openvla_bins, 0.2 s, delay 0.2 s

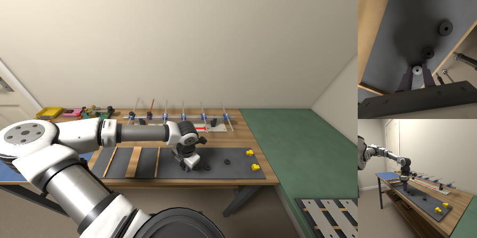R 26 213 577, 0 75 66, 70 47 -54, 24. Base. Head 0 42. Camera 1368, 0 -74 -67

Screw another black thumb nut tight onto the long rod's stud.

128 114 115 128 124 125 33 128 128 128 128 128
